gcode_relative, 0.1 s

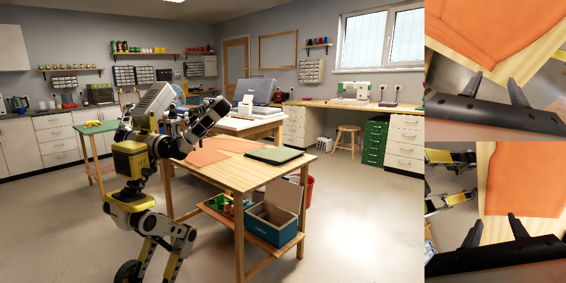R 300 -137 118, 0 0 -100, 100 4 0, 55. L 481 242 113, -1 0 -100, -100 -9 1, 55. Base. Camera -761 -1074 549, 76 59 -27, 60 -80 -5

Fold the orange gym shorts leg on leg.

T1 G91 G1 X-2.8 Y-2.2 Z-7.0 A0.0 B-0.1 C-3.1 S50.9
T2 G91 G1 X2.7 Y0.2 Z-5.3 A0.0 B0.0 C-2.8 S51.0
